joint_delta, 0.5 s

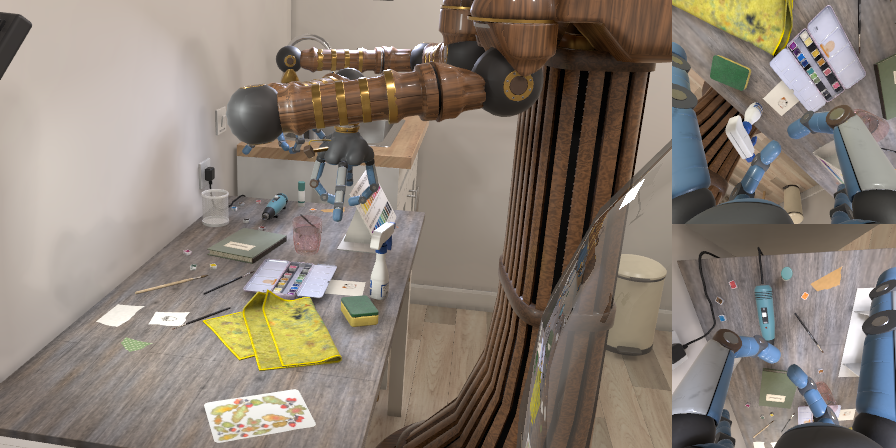R joints 87 81 -91 96 81 -90 -114, 561 -661 214, 0 0 -100, -55 84 0, 21, tips 0 -20 163, 144 0 160, 0 20 163, -146 0 157. L joints 10 82 -95 128 79 -91 -66, 375 -110 222, 1 0 -100, 100 -7 1, 21, tips 0 20 163, 146 0 158, 0 -20 163, -144 0 159. Torso joints 346. Base. Camera 342 1567 749, 3 -95 -33, -100 -4 3

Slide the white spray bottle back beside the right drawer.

R499500500499500500500500t500500499i504500496m500500500r499500500 L474501474622491494437501t500500500i501500500m500499500r498500498 B500500500
